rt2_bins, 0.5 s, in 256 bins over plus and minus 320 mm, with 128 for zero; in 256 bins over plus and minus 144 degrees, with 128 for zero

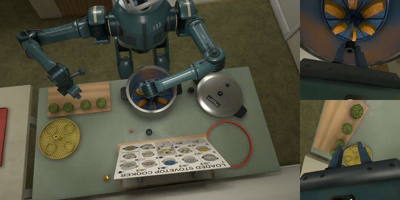R 360 -361 1021, 0 -1 -100, 72 70 0, 38. L 345 13 954, -41 11 -91, -26 -97 0, 25. Base. Camera 767 -54 1962, -33 5 -94, 12 99 1

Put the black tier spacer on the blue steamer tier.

0 128 128 128 128 128 128 167 128 128 123 128 128 128 221 128 128 128
